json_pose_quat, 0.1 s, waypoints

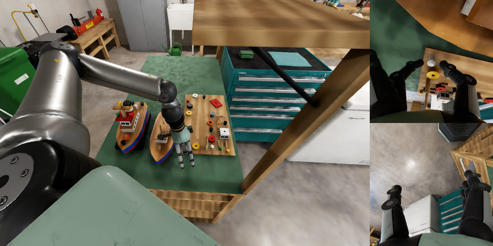R 379 -395 1134, 0 1 -100, 0 100 1, 126, tips 0 -75 145, 23 74 147, 0 74 147, -23 74 147. L 432 240 883, 10 -19 -98, 78 62 -4, 33, tips 0 27 145, 23 -103 129, 0 -24 146, -23 -103 129. Base. Head 33 48. Camera 120 43 1469, 56 36 -75, 54 -84 0
{"right": {"position": [0.379, -0.395, 1.134], "rotation": [0.000, -0.001, 1.000, 0.003], "gripper": 0.126, "thumb": [0.000, -0.075, 0.145], "index": [0.023, 0.074, 0.147], "middle": [0.000, 0.074, 0.147], "ring": [-0.023, 0.074, 0.147]}, "left": {"position": [0.432, 0.240, 0.883], "rotation": [0.085, 0.432, 0.895, -0.065], "gripper": 0.033, "thumb": [0.000, 0.027, 0.145], "index": [0.023, -0.103, 0.129], "middle": [0.000, -0.024, 0.146], "ring": [-0.023, -0.103, 0.129]}, "base": [0.000, 0.000, 0.000], "head": [0.572, 0.841]}

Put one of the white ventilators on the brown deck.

{"right": {"position": [0.379, -0.396, 1.134], "rotation": [-0.001, 0.000, 1.000, 0.000]}, "left": {"rotation": [0.085, 0.430, 0.896, -0.064], "gripper": 0.032, "thumb": [0.000, 0.026, 0.145], "middle": [0.000, -0.024, 0.147], "ring": [-0.023, -0.103, 0.128]}}
